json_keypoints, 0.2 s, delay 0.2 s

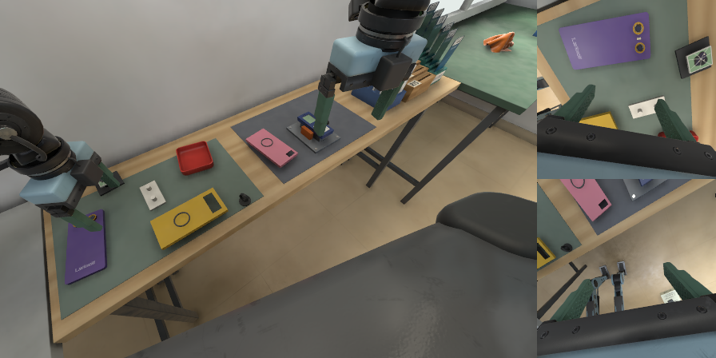R 423 -264 227, 0 0 -100, 0 -100 0, 110. L 518 217 81, 0 0 -100, 97 -26 0, 93. Base. Camera 199 -26 450, 56 -21 -80, -36 -93 0
{"right": {"points": [423.1, -263.9, 347.2, 423.3, -198.9, 227.2, 423.2, -328.9, 227.2]}, "left": {"points": [518.5, 217.0, 201.3, 572.8, 202.2, 81.1, 463.3, 231.7, 81.5]}, "base": [0.0, 0.0, 0.000]}

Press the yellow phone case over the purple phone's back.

{"right": {"points": [423.1, -263.9, 347.0, 423.3, -198.9, 227.0, 423.2, -328.9, 227.0]}, "left": {"points": [482.8, 125.2, 200.4, 539.5, 125.4, 80.2, 425.4, 125.5, 80.6]}}
